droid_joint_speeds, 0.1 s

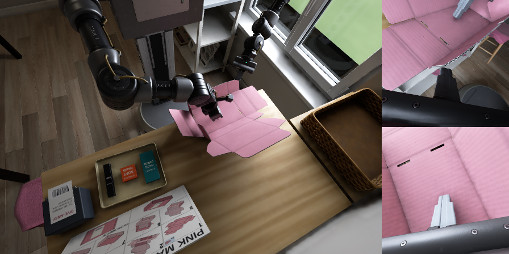R joints 76 3 -101 86 -48 -12 -95, 490 110 18, 8 47 -88, 99 -15 1, 0. L joints 48 78 -110 127 13 -8 -132, 359 287 19, 52 -63 -58, -77 -64 0, 0. Torso joints 733. Base. Camera 796 -209 720, -38 22 -90, 42 91 4

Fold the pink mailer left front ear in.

[0.00, 0.00, 0.00, -0.01, 0.00, 0.01, 0.00, 1.00, 0.47, -0.12, 0.24, -0.12, -0.78, 0.09, 0.33, 1.00, -0.001, 0.000, 0.000, 0.00]
